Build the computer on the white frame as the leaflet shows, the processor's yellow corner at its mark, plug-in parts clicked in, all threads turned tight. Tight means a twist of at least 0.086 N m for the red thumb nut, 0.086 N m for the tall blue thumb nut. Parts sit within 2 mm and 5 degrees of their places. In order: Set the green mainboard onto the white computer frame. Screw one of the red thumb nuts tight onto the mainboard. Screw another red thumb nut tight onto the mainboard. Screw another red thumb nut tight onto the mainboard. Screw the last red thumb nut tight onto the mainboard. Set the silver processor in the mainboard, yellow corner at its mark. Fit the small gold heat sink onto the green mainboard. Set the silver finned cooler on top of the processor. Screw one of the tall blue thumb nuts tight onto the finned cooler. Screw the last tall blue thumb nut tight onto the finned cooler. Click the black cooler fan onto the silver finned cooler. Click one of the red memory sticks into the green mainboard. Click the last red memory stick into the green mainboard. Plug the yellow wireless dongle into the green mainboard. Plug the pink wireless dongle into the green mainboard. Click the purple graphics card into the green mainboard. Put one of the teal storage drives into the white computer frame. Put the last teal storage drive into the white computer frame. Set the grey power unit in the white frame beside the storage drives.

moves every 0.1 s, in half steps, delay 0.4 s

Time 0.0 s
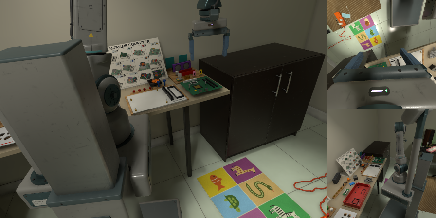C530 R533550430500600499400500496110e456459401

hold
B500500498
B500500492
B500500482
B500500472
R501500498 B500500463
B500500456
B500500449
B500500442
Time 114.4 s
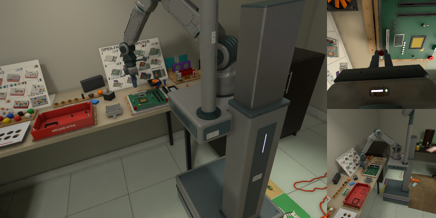C530 R442612521501600500545499411014e500489494

R493500465499398502500
R493500465500396500500
R492500467500396500500
R494502471500398500500
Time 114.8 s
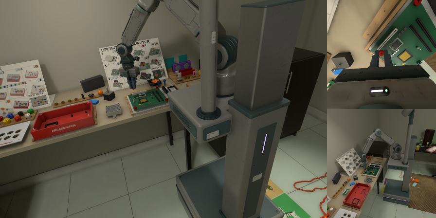C530 R440612513501600499593498465014e503489496

R496506476499398502500
R497512482499398502500
R498516487499398502500
R501518491500404500500
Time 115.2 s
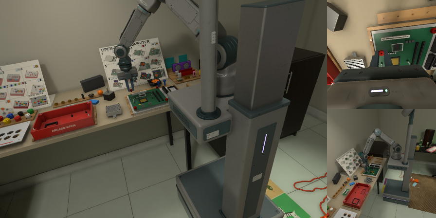C530 R438611506501600500593499538014e505490500

R502518497500412500500
R503516499500434500500
R502512501499458502500
R502506501500478500500
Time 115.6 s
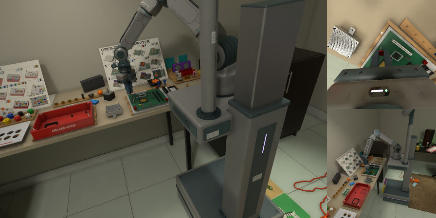C530 R437614502501600500544500590014e506494505

R503502502500490500500
hold
hold
R502502501500500500500
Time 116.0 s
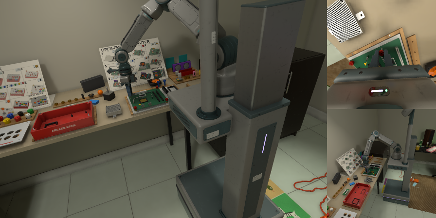C530 R437616502500600500503500600014e507498510

hold
hold
R502506501
R502510501
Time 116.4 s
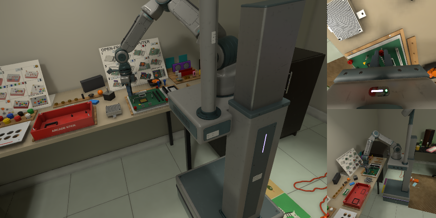C530 R437616502501600500500500600014e507499510

R502510501
R502508501
R503508502
R503510502
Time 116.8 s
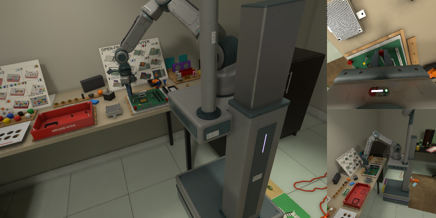C530 R436617502501600500500500600014e507499510

R503510502
R502510501
R502510501
R502508501500506500500
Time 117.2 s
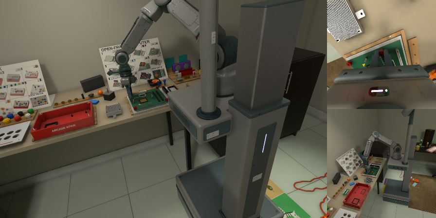C530 R436619502501600500500500600014e506500511

R503504499500544500500
R503504499500586500500
R503504499500610500500e452494452
R503504499500614500500
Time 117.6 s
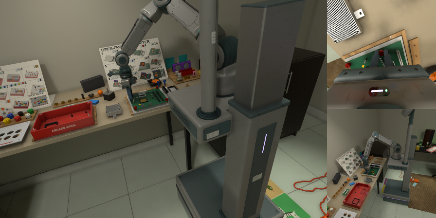C530 R436621502501600500501500600014e505501511

R503504499500614500500
R502504501500612500500
R502504501500612500500
R502504501500612500500
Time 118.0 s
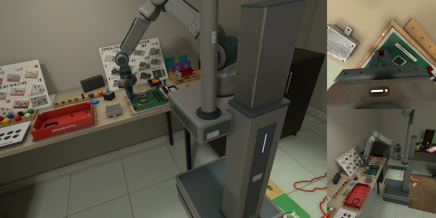C530 R436621502501600500558500582014e503498506

R502502501500614500500
R502502501500614500500
R502502501500614500500
R502502501500612500500
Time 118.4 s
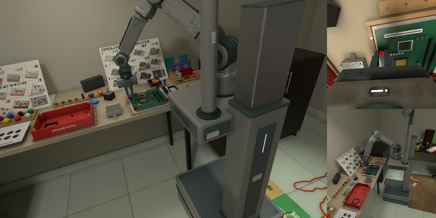C530 R436621502501600500599499515014e499494499

R502502501500612500500
R503502502500612500500
R503502502500612500500e455516447
R503502502500612500500
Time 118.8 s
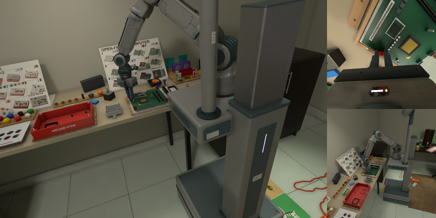C530 R436621502501600499579499438014e495492491

R503502502500612500500
R503502502500612500500
R503502502500612500500
R503502502500614500500
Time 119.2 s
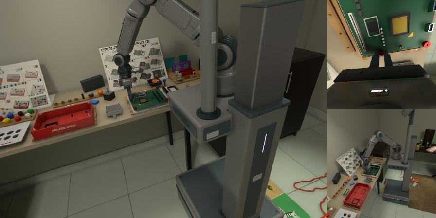C530 R436621502501600499510499400014e491491483

R503502502500614500500
R503502502500612500500
R503502502500612500500
R503502502500612500500
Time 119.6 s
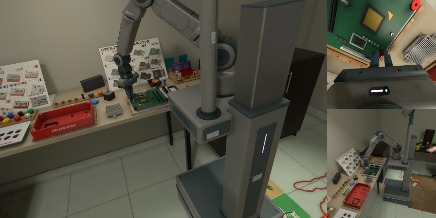C530 R436621502500600500435500424014e487491475

R503502502500612500500e459534440
R503502502502612501500
R503502502502612501500
R503502502502612501500
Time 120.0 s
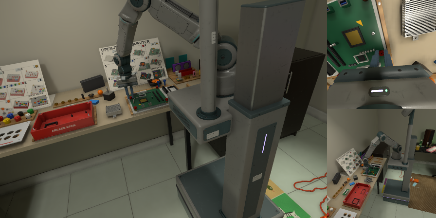C530 R436621503501600500400501495014e483492467

R502502501502612501500
R502502501502614501500
R502502501502614501500
R502502501502612501500e469550446
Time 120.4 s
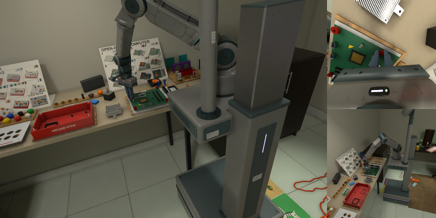C530 R436621503501600500428500569014e478495458

R502502501502612501500
R502502501502612501500
R502502501502612501500
R502502501502606501500e474552454
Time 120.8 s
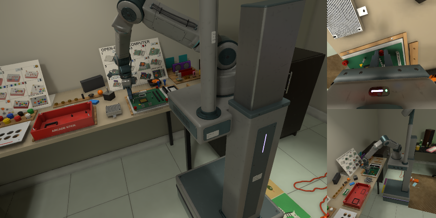C530 R436621502501600500501500600014e475499450

R502502501502568501500
R502502501502526501500
hold
hold
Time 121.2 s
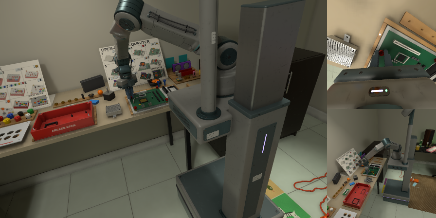C530 R436621502501600500572499569014e472504443

R502502501500500500511
hold
hold
hold
hold
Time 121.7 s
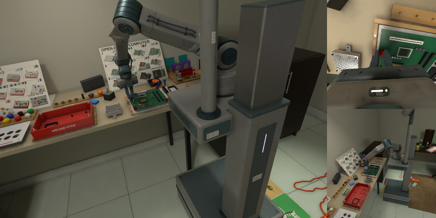C530 R436621502501600501585499553014e471507440

hold
R504500500500474500500
R506500501500430500500
R505500503500398500500
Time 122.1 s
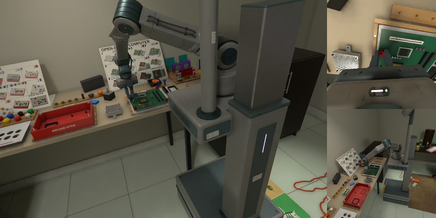C530 R436621502501600501585499552025e470507440

R505500503500386500500
R503500502500384500500e502498520
R503500502500384500500
R503500502500384500500
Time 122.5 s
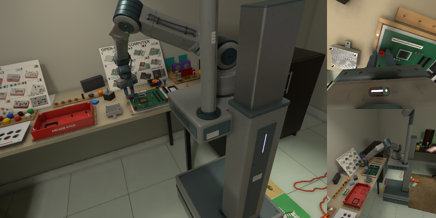C530 R436621502501600501572499570025e471505442

R502500501500384500500
R502500501498384499500
R502502501498384499500
R502502504500384500500
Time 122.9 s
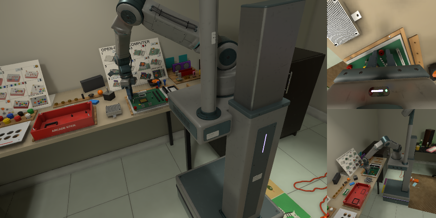C530 R437620502501600501498499600025e475500449

R503502502500386500500e497508524
R502500501500386500500
R502502501498384499500
R503502502498384499500
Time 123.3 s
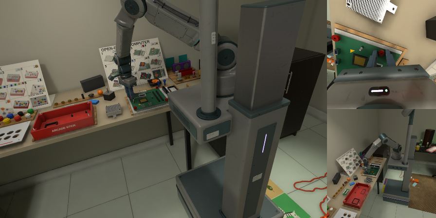C530 R436620502501600501424500565025e479495458

R503500502499384502500
R502500501499386502500
R503502499500386500500
R502502501500384500500
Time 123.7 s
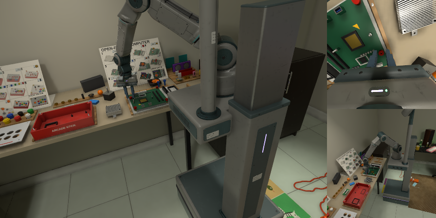C530 R436620502501600500401501488025e482492466

R503502499500384500500e494518522
R503502502500386500500
R503502499500386500500
R503502499500384500500
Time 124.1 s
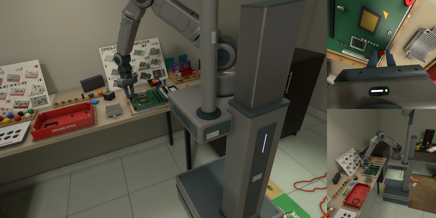C530 R436620503500600500442500419025e487491475

R504502500500384500500
R503502499500386500500
R504502500500386500500
R504502500500384500500
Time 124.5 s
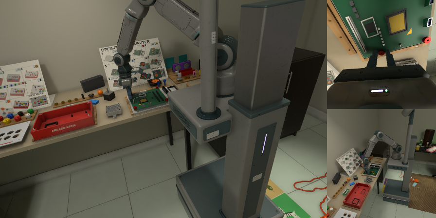C530 R436620502501600500521499402025e490491483

R504502500500384500500
R502502501500386500500e493530526
R503502502500386500500
R503502502500384500500
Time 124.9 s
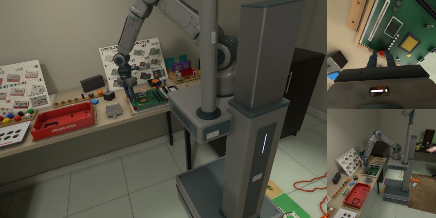C530 R436621502501600500586499449025e495492491

R504502500500384500500
R503502499498384499500
R502504501498384499500
R502502504499410502500
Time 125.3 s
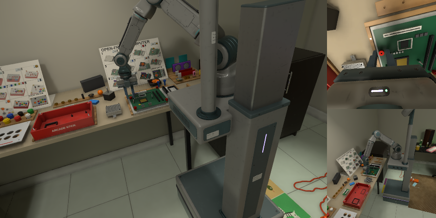C530 R436621502501600500596499529025e498494498

R503502502499454502500
hold
hold
hold
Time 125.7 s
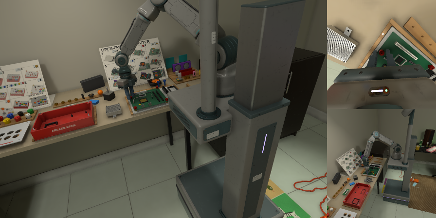C530 R436621502502600500542499591025e503499507

R502500501500500500485
hold
hold
hold
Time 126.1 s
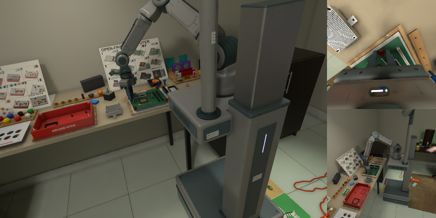C530 R437621502501600500523500597025e504500509

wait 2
R503502499500526500500
R503502499500570500500
R503502499500602500500e454496453
R503502499500614500500
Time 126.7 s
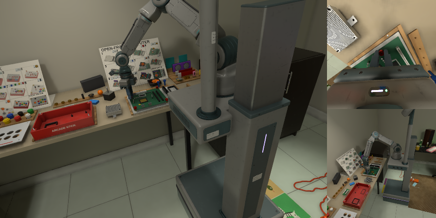C530 R436621502501600500523500597014e504500509

R503502499500616500500
R502502501500616500500
R502502501501616498500
R502502501501616498500
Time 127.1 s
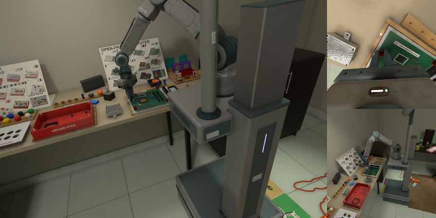C530 R436621502501600499568500573014e502497505

R502502501500614500500
R502502501500614500500
R502502501500616500500
R502502501500616500500
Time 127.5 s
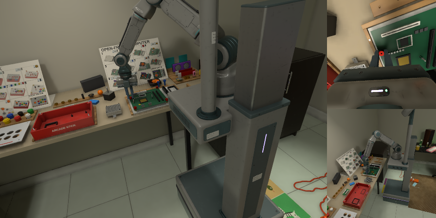C530 R436621502501600499600499498014e497494497

R503502502500616500500
R503502502500616500500
R503502502500616500500e454516444
R503502502500614500500
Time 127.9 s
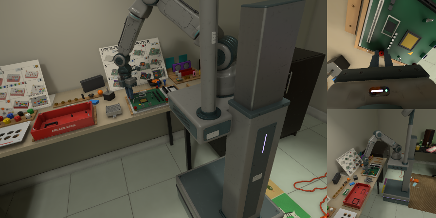C530 R436621502501600499566499425014e493492489

R503502502500614500500
R503502502500614500500
R503502502498616499500
R503502502498616499500
